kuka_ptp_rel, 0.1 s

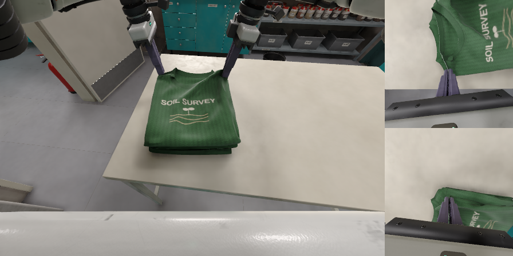R joints 109 13 -121 46 -50 81 116, 618 -127 913, 0 17 -99, -100 0 0, 4. L joints 107 8 -121 37 -49 82 112, 636 123 911, 2 -17 -99, -100 0 -2, 2. Torso joints 266. Base. Head 0 55. Camera 142 0 1224, 58 0 -82, 0 -100 0

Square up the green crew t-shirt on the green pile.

R: PTP_REL {A1 -0.14, A2 0.14, A3 -0.03, A4 0.04, A5 -0.05, A6 -0.13, A7 -0.12}
R: GRIP(5.5)
L: PTP_REL {A1 -0.51, A2 -0.56, A3 0.04, A4 -1.38, A5 0.01, A6 0.34, A7 -0.57}
L: GRIP(0.0)
